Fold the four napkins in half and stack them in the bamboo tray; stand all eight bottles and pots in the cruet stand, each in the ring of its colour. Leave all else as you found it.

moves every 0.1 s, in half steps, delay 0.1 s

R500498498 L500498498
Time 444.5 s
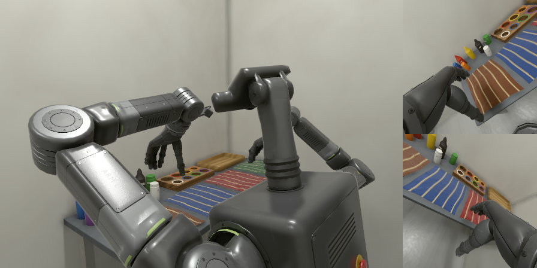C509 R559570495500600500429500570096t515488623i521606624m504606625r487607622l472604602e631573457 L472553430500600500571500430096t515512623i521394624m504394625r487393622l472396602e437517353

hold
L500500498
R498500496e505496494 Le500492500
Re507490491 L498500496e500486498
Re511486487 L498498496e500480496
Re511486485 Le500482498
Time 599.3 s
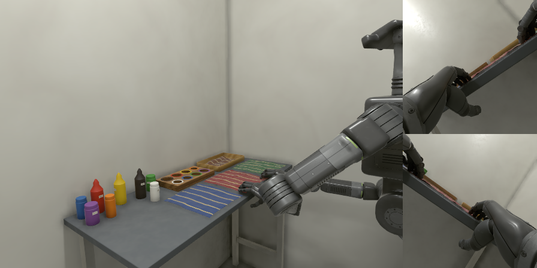C509 R582617559431561540447421530072t515504624i521592625m504592625r487589622l472591608e697605497 L549617518445561557542579457073t515496624i521408625m504408625r487410622l473410609e553572418

R506504495i500497500 L509504493i499503500m500503500
R508502495i500497501m500496501 L511504493i500505500m500504500
R511502493i500496501 L513504491m500506500
R511502493i500495501m500494500 L513504491i500506500
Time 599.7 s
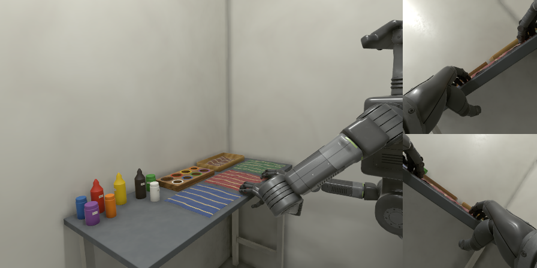C509 R583617558432561540447421530073t515504624i521592625m504593626r487589622l472591608e698605496 L550617518445561557543579457074t515496624i521408625m504407625r487410622l473410609e553573418

R511504493 L513504491i500506500m500507500
R511504493i500494500m500493499 L513504491i500507500
R511504493 L513504491m500508499
R511504493i500494500 L513504491
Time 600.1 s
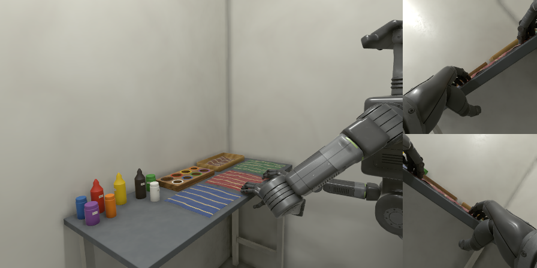C509 R585617556431561540447421530072t515504624i521590625m504591625r487589622l472591608e699605495 L552617516445561557543579457072t515496624i521409625m504409625r487410622l473410609e553573417

R511506493m501493500 L513504491i500507501m500508500
R511506493 L513504491m500508500
R511506493i500494500 L513506489i500507501
R511506493 L513506489m500508499
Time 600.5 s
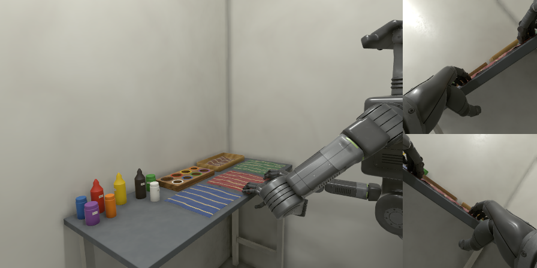C509 R586617556431561540447421530071t515504624i521590625m504591625r487589622l472591608e701605494 L554617515445561557543579457071t515496624i521410625m504410625r487410622l473410609e553574416

R511506493 L513506489i500507500
R511506493m500492499 L513506491
R511506493 L513506491
R511506493i500494501 L513506491i500507500
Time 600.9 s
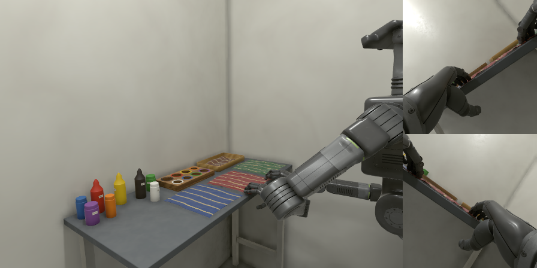C509 R587617554431561540447421530071t515504624i521590625m504590625r487589622l472591608e702605493 L555617514445561557543579457071t515496624i521410625m504410625r487410622l473410609e554574415

R513506493 L513506489m500508500
R513506493 L513506489e500500500
R513506493 L513506489
R511506493 L513506491
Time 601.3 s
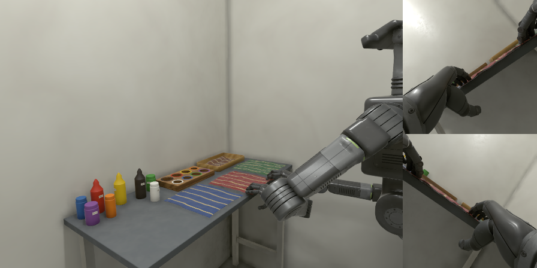C509 R589617553431561540447421530071t515504624i521590626m504590625r487589622l472591608e704605492 L557617512445561557543579457070t515496624i521411625m504410626r487410622l473410609e554574415

R511508493 L513508491m500508499
R511508493i500493500m499492500 L513508491
hold
Ri499493500 L508506495
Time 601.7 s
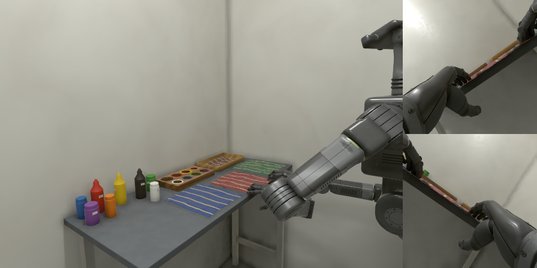C509 R590617552431561540447421530070t515504624i521589626m504590626r487589622l472591608e705605491 L558617511445561557543579457071t515496624i521411625m504410625r487410622l473410609e554574415

R504508498
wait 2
R504504498t500504500i500498500m501497499r500495500l500496501 L504504498t500498500i500504500m500503500r500504500l499503500
R502500500500500500500t500509500i500496500 L504500498500500500500t501491500i500506500r500506500l499505500
R502498500t500510500l500496501 L504498500t500495500i500501500m500501500r500504500l500502500
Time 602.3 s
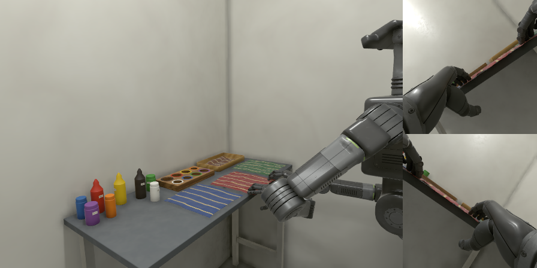C509 R590617552431561540447421530069t515506624i521589626m504590625r487587622l472589609e705605491 L558617511445561557543579457070t515495624i521411625m504410625r487412622l473413610e554574414

R500496500t500509500i500494500m500496500r500497500l500497500 L502496500t500492500i500506500m500504500r500504500l500502499
R500496500500500502500t500500501i500498500m500498500 L500496502500500502500t500499500i500503500m500502500r500502500l500500499
R500496502t500499500i500495500m500495500r500496500l500497500 L500494502502500502500t500497500i500506500m500505500r500504500l500503500
R500494502t500499500m500495500 L500494502i500506500m500505500
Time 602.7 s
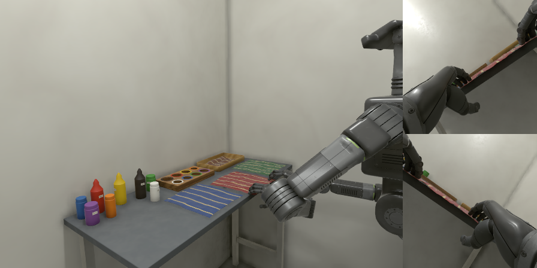C509 R590616552431560540448420530058t515513625i521587625m504587625r487583622l472585609e705605490 L558616511444560557542580457060t515488624i521414625m504413625r487417622l473415609e554575415

R498492502502500502500t500503500i500495500r500496500l500496500 L500494502t500496500i500506500m500505500r500505500l500504500
Rt500503500i500495500m500495500 L498494502502500502500i500505500m500505500r500503500
R498494502t500504500i500495500m500495500r500496500l500496500 L500494502t500496500i500505500m500505500r500504500l500504500
R498494502500500502500t500503500i500495500m500495500 L500494502t500497500i500505500m500505500r500503500
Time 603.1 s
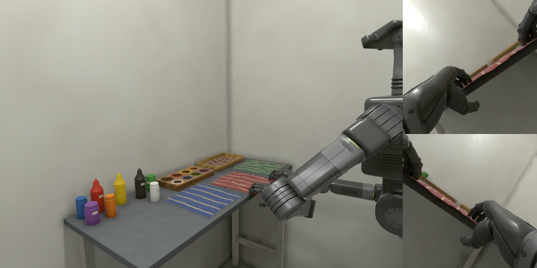C509 R590615552430559540449419529050t515516625i521580626m504581625r487578622l472580609e705605491 L558615512444559558541581458049t515484624i521421625m504420626r487422622l473420609e554574414

R498494502t500504500i500495500m500495500r500495500l500496500 L500494502t500496500i500505500m500506500r500505500l500504500
R500494500502500502500t500504500i500495500m500495500 L500494502502500502500t500496500i500505500m500506500
R500494502t500504500i500495500m500495500r500495500l500495500 L500494502t500494499i500503500m500502499r500504500l500504500
R500496502502500502500t500504500i500495500m500495500 L500496502t501484497i500508499m500505499r500504500l500504500
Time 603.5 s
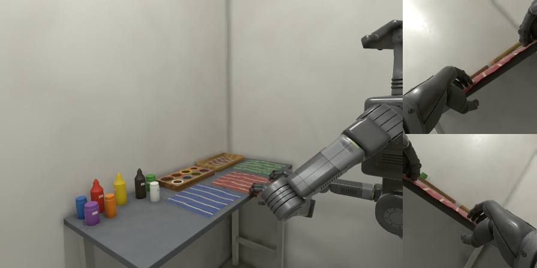C509 R590614552429558541450419529040t515520625i521575626m504575625r487574622l472576609e705605490 L558614512443558558540582459040t515480624i521426625m504425626r488426622l473424609e554574415

R498496502t500505499m500499500r500496500l500496500 L498494504502500502500t500497500i500504500m500505500r500504500l500504500
R498496502t501516496i500491498m500496499r500496500l500496500 L498494504t499500501i500504500l500503500
R498494502502500502500t500504500i500495500m500495500r500496500l500496500 L498494504t499502501i500503500m500505500r500504500l500504500
R498494502t500501501i500495500 L498494504502500500500t500499500i500501500m500501500r500504500l500505500
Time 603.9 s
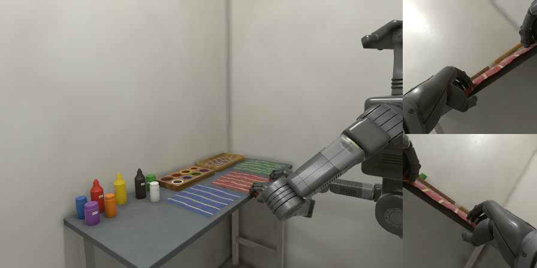C509 R589613553429557541450418528025t516531623i521569625m504571625r487569622l472571609e704605491 L558613512442557559539582459029t515474624i521431625m504430625r488431622l472428609e554574415

R496496502t499498502i500497501m500496501r500496500l501496500 Lt501490498i500505499m500503499r500505500l500505500
R496496504500500502500i500496500m500495500 L498496504502500502500t500499500i500501500m500502500r500503500l500502500
R496496504t500506498i500496499m500498499r500495500l500495500 L498494504t500498501i500503501m500505500r500504500l500504500
R498496504500500502500t502517495i500491497m500495498r500495500l500495500 L498494504502500502500t499500501i500502501l500503500
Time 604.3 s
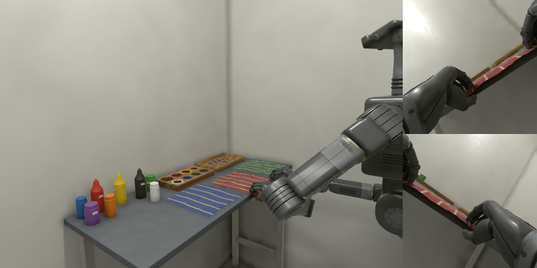C509 R588612553428556541452417528019t515530624i521564625m504566625r487564622l473566609e704605491 L557612513442555560539583460021t515470624i521434625m504434625r488436622l472434609e554574415

R498496502502500502500t500503500i500495500m500495500 L498494502t500497500i500504500m500505500r500504500l500505500
R498494502i500498501m500496501 L498496502t500496500i500506500m500505500
R498496502t499496503i500499501m500497501r500497500l500497500 L498494504502500502500t500496500i500505500m500505500r500504500l500504500
R496496504500500502500t500501501i500498500m500495500 L498494504t500496500i500505500m500505500
